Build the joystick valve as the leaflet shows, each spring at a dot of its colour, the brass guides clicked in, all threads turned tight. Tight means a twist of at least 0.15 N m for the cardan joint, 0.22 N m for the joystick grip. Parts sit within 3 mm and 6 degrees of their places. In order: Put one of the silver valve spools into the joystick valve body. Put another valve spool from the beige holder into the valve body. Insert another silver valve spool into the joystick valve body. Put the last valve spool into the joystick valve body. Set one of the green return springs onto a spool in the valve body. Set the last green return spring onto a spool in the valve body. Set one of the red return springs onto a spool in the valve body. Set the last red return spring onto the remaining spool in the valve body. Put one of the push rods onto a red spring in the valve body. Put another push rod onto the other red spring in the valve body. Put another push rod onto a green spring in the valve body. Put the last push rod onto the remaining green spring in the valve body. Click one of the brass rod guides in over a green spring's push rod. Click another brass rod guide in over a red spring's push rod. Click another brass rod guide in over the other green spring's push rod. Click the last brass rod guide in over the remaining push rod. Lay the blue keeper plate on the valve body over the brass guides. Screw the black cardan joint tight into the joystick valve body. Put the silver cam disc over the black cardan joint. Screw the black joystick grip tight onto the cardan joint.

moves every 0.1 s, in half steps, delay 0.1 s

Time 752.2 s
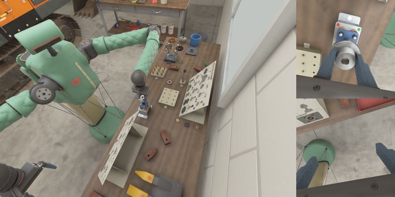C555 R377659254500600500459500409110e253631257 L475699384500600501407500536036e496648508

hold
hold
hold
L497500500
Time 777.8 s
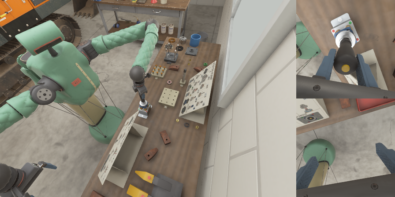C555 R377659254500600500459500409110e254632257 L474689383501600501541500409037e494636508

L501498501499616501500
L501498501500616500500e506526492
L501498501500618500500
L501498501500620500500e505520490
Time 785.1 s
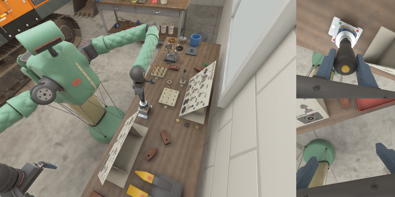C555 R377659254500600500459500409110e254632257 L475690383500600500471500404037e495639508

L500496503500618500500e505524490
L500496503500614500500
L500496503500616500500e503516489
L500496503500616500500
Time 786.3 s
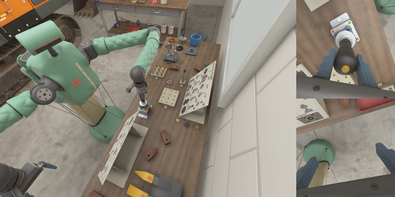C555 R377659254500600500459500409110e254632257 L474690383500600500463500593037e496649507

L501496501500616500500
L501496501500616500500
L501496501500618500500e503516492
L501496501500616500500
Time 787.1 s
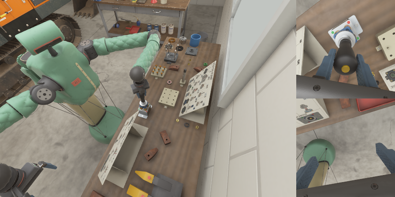C555 R377659254500600500459500409110e254632257 L474690384500600500595500531037e496655506

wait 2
L500496500500500500500
hold
L500498503
hold
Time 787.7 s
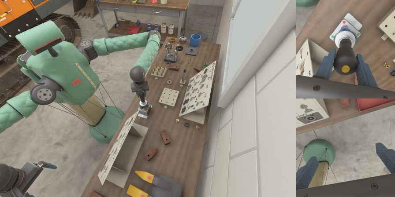C555 R377659254500600500459500409110e254632257 L474690384500600500600500509037e497656506

hold
hold
L498498504500500500500
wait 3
L500498503500500500510
L500498503500500500508
hold
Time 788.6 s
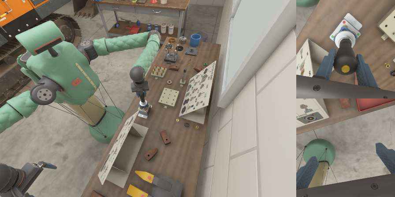C555 R377659254500600500459500409110e254632257 L474690384500600500600500509037e496656506

hold
hold
hold
hold
L497496503500472500500
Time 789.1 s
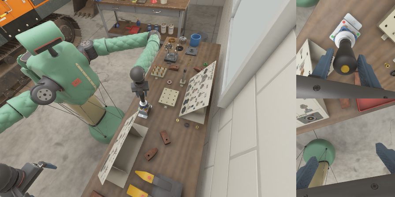C555 R377659254500600500459500409110e254632257 L475690384500600500600500509045e496656506

L499496501500430500500
L499496501500398500500e500492489
L499496501500388500500
L499496501499388499500
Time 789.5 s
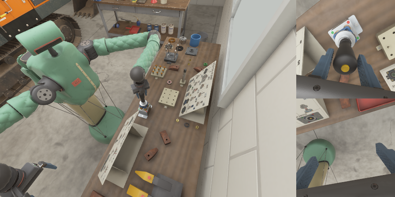C555 R377659254500600500459500409110e254632257 L474690383500600501588500548045e496655506

L500498503499386499500e500492494
L500498503500386500500
L500496503500386500500e500486494
L497498503500386500500
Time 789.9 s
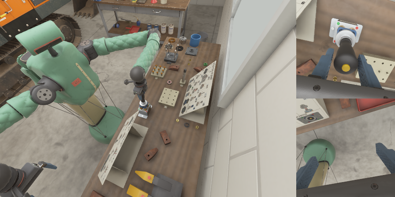C555 R377659254500600500459500409110e254632257 L475690383500600500527500596045e496653506

L497496503500386500500
L497498503500386500500e500490494
L500498503500386500500
L500496503500388500500e500488497
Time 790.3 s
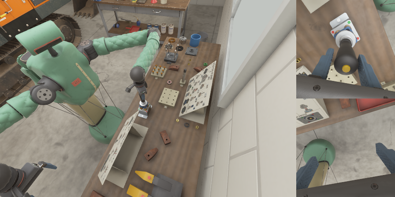C555 R377659254500600500459500409110e254632257 L474690383500600500449500586045e496650507

L500496503500388500500
L500496503500384500500e499484493
L500498503500384500500
L500496503499388499500
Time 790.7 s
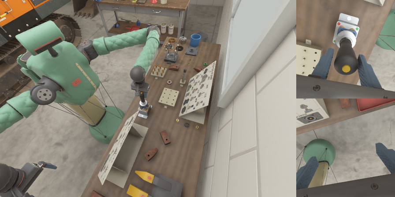C555 R377659254500600500459500409110e254632257 L474690383499600500406499533045e496647507

L498498504500386500500e500490494
L498498504500386500500
L497498503500384500500e499480493
L497498503500386500500
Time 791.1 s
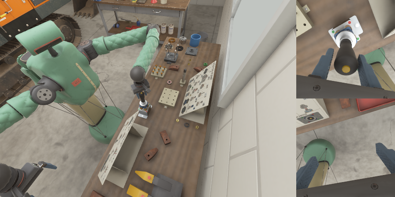C555 R377659254500600500459500409110e254632257 L475690383500600500416500446045e495644508

L499496501500388500500
L500498503500386500500
L500496503499384499500e499486493
L498496504499386499500
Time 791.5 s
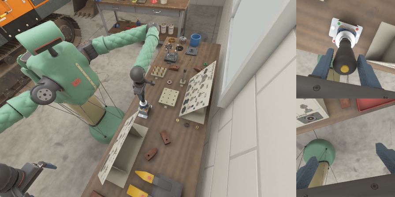C555 R377659254500600500459500409110e254632257 L474690383500600500480500402045e495641508

L498496504499384499500e498480491
L498498504500384500500
L500496503500388500500e498480491
L499498501500412500500
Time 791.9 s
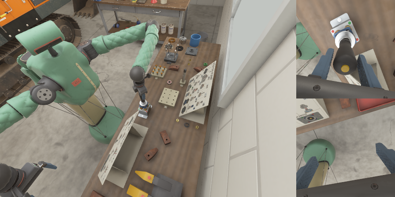C555 R377659254500600500459500409110e254632257 L475690383501600500558500418045e494636508

L499498501500454500500
L498498504500486500500
hold
L500496503499500499483
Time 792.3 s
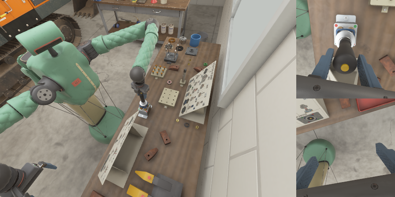C555 R377659254500600500459500409110e254632257 L474690383500600501585500448045e494634508

hold
hold
hold
L500498503
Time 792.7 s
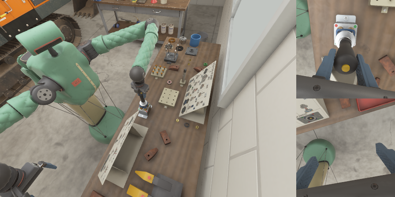C555 R377659254500600500459500409110e254632257 L474690383501600500585500448037e493634508

hold
hold
L500498503500544500500
L500498503500588500500e506522492
L500498503500612500500
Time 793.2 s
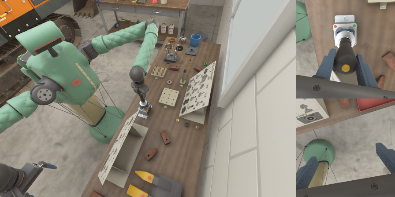C555 R377659254500600500459500409110e254632257 L474690383501600500574499432037e494635508

L501498501501612501500e506520489
L501498501501616501500
L500498503501616501500
L500498503501614501500e505522487
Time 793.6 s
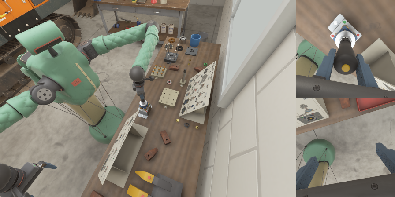C555 R377659254500600500459500409110e254632257 L474690383501600500504500400037e494638508

L500498503501612501500
L500498503501614501500
L501498501500612500500e505518490
L501498501500612500500
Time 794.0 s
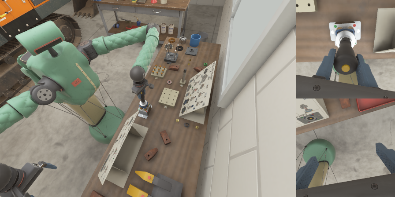C555 R377659254500600500459500409110e254632257 L474690383500600499433499426037e495643508

L501498501500614500500
L501498501500616500500e505520490
L501498501500614500500
L501498501500614500500
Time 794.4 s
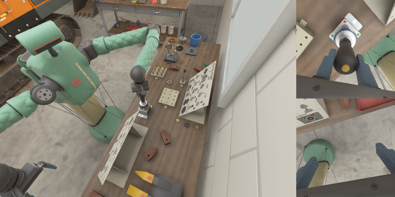C555 R377659254500600500459500409110e254632257 L474690383499600500400499497037e495646508

L501498501500612500500e503518486
L501498501499614499500
L501498501499612499500e502512487
L501498501500614500500
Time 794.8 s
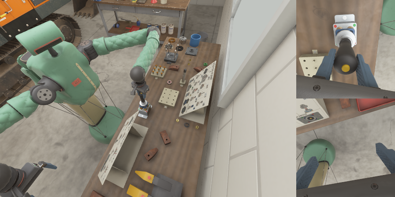C555 R377659254500600500459500409110e254632257 L474690383500600500427499568037e496649507

L500498503500612500500
L499498501499612501500e503518492
L499498501499614501500
L500498503500614500500
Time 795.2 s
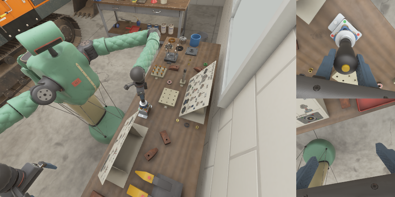C555 R377659254500600500459500409110e254632257 L474690383500600500497500600037e496651507

L500498503500612500500e503516492
L500498503500616500500
L500498503500610500500
L500498503500580500500
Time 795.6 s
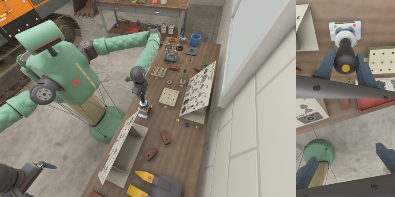C555 R377659254500600500459500409110e254632257 L474690383500600501569500572037e496654506

L500498503500550500500
L500498503500534500500e500502489
L500498503500530500500
L500498503500520500500
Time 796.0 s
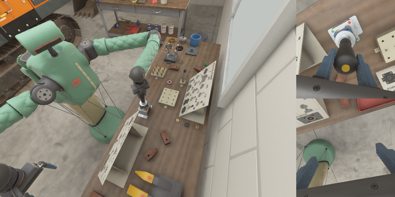C555 R377659254500600500459500409110e254632257 L474690383500600501589500545037e497656506

hold
hold
hold
L500498503500502500512
hold
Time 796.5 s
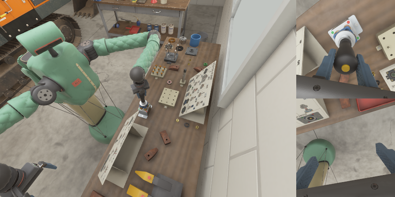C555 R377659254500600500459500409110e254633257 L474690383500600501592500540037e496656506

hold
hold
L499488501
L499470501
